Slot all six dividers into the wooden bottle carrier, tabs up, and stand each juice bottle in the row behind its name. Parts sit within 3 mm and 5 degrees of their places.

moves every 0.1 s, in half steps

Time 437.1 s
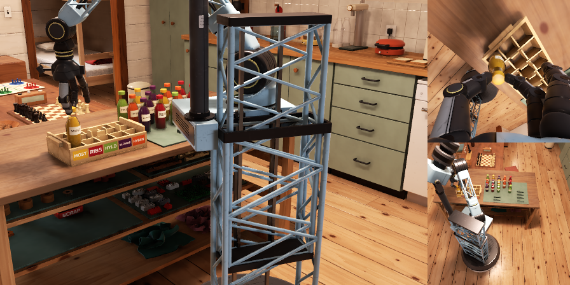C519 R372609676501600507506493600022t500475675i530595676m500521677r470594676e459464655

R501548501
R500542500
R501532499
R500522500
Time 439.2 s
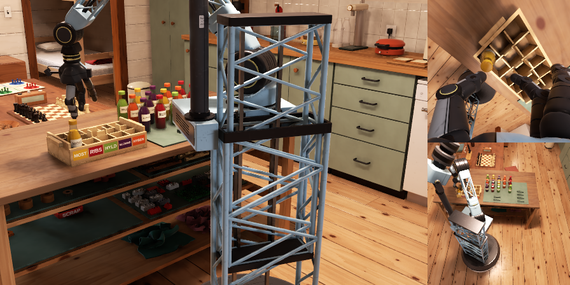C519 R377611685501600507506493600052t500461676i530612667m500536678r470614666e460465659

R553488599t500498500i500513490r500512491
R556498602i500510492
R556500602m500501500r500505495
R556500602i500503498
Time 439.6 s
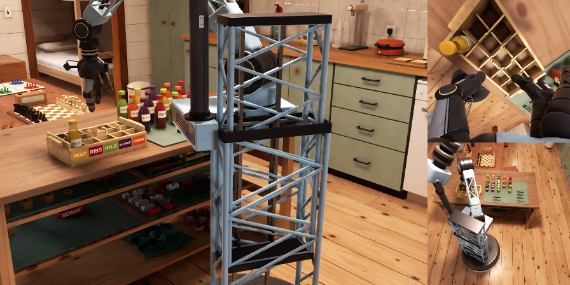C519 R388610706501600507506493600055t500460676i530623658m500537678r470623659e466463667

R556498602r500502498
R557498603r500505496
R557498603r500505496
R556498602
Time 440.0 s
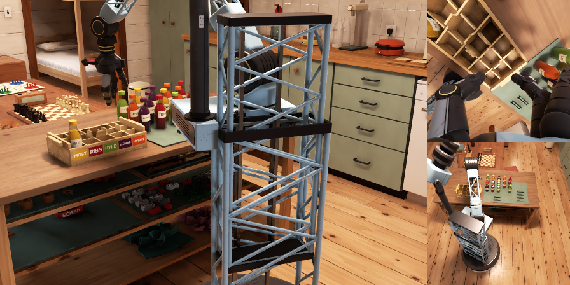C519 R400610727500600507506493600055t500460676i530625657m500538678r470625657e472463676

R556498602
R556500602
R556500602e529512550
R556500602
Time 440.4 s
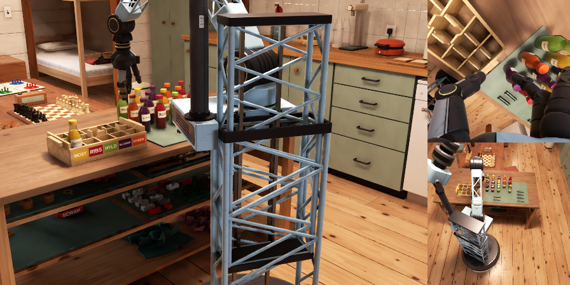C519 R411610748501600507506493600055t500460676i530625657m500538678r470623658e478465686

R556498602
R554498600
R554498600
R556500602
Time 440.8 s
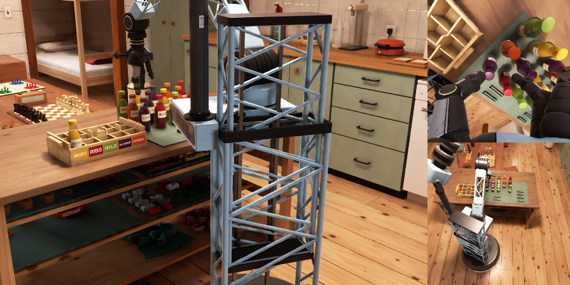C519 R422609769500600507506493600055t500460676i530625657m500538678r470623658e483468696

R557500603
R556500602
R556498602
R554498597
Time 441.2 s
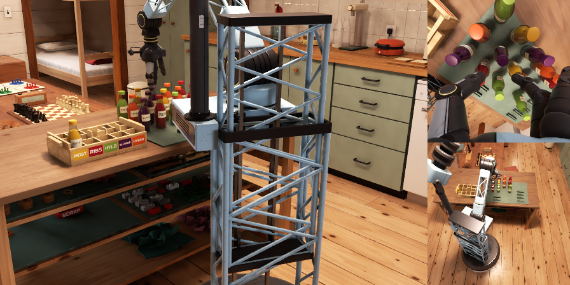C519 R433609790500600506506494600055t500460676i530625657m500538678r470623658e488474706

R553500593
R542500576
R531500556
R516498529
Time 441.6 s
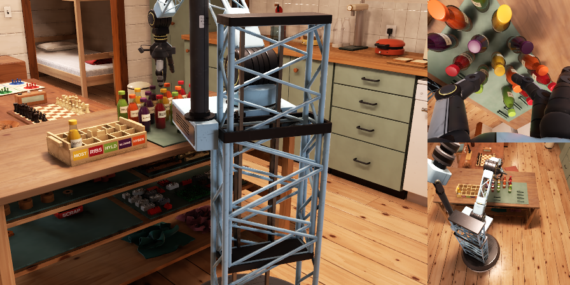C519 R441609804500600506506494600055t500460676i530625657m500538678r470623658e492480714

hold
R500500500
hold
R500502500t500502500m500498500
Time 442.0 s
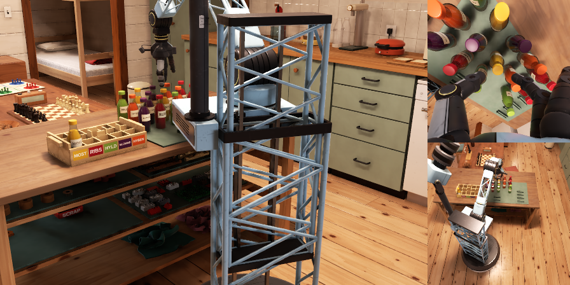C519 R442609805500600507506493600055t500460676i530625657m500538678r470623658e492480715

R500514500t500506500m500495500
R499526501t500509500m500492500
R499540501t500511500m500489500
R499544501t500512500m500488500
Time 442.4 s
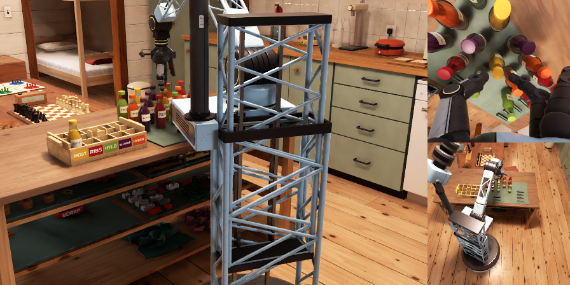C519 R441615805500600507506493600038t500468676i530625657m500529678r470623658e491482717

R499538499t500505500m500497500
R499526499t500507498i500499501m500492497r500499500
Rt500501500i500500499m500499500r500501499
R501502499t500505500m500496501r500502498
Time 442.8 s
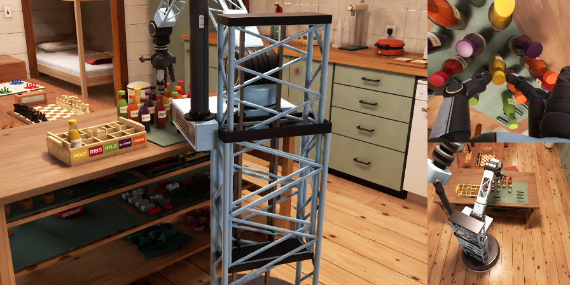C519 R441620805500600507506493600027t500474675i530623659m500524677r470621661e490485718

Rt500503499i500500499m500496499r500504497
Rt500511496i500499501m500483494r500499500
Rt500518493i500497503m500472488r500495504
Ri500494505m500474489r500492506
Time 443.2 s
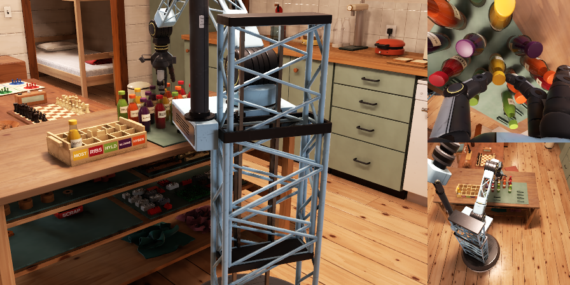C519 R441620805500600507506493600023t500476675i530618663m500522677r470619661e490485718

Rt500518494i500492506m500473489r500492506
Ri500492505m500474489r500492506
Rt500517494i500494504m500475489r500492505
Rt500516494i500495503m500475490r500492505
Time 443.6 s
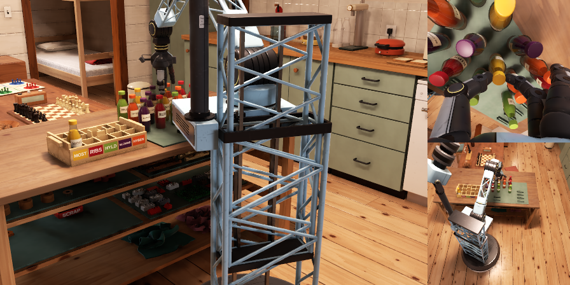C519 R441620805500600507506493600022t500476675i530609669m500522677r470609668e490485718

Ri500492505m500476490r500492505
Rt500515495i500493504m500477491r500492505
R500496500r500492505
R500484500i500497502r500494503e509494497
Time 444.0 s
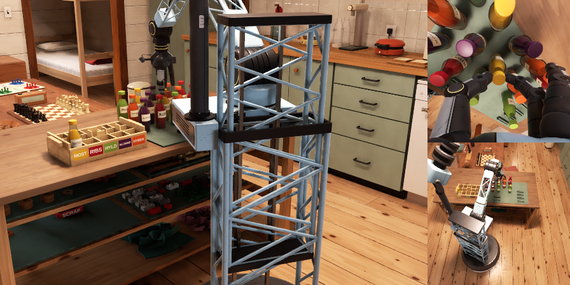C519 R441620805500600507506493600023t500476675i530602673m500522677r470600674e490485718

R500464500i500497502r500496502e512484492
R499434496t500514495i500497501m500478491e512470478
R495408491i500499500r500498501e512460466
R490392484e514456459
